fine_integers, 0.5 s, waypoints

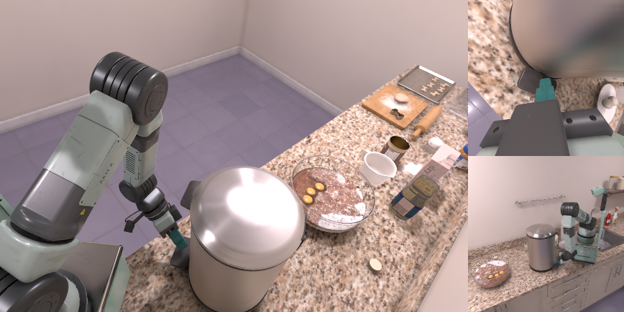R 218 216 81, 56 -32 -77, 33 -76 56, 0. Camera 281 -155 880, 7 68 -73, 99 4 13
21750,21581,8103,24765,6761,6581,0

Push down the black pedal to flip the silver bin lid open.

21794,21513,2164,24783,6776,6597,0
